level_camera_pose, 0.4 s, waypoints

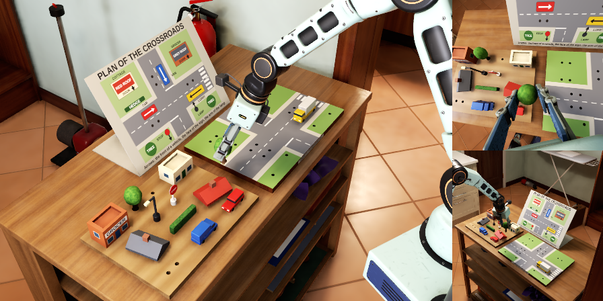R -20 841 974, -38 92 11, 27 0 96, 43. Camera 985, -1 66 75, 100 2 0
R495710494462592511527500596043

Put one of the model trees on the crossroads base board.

R523716499467592519551500586033
